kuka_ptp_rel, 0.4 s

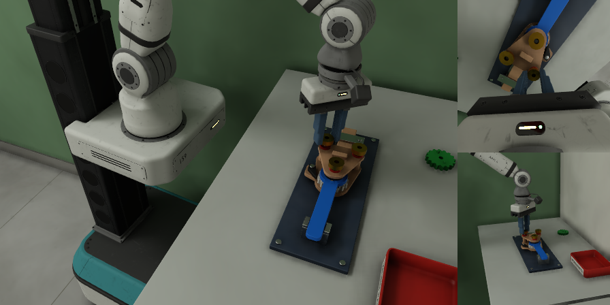R joints 2 12 115 0 53 44, 500 -17 88, 0 0 -100, -72 -69 0, 25. Torso joints 350. Base. Camera 629 -633 562, -37 66 -65, 88 48 -1

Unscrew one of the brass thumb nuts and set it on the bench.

PTP_REL {A1 0.06, A2 0.04, A3 -0.09, A4 0.10, A5 0.21, A6 -51.24}
GRIP(0.0)
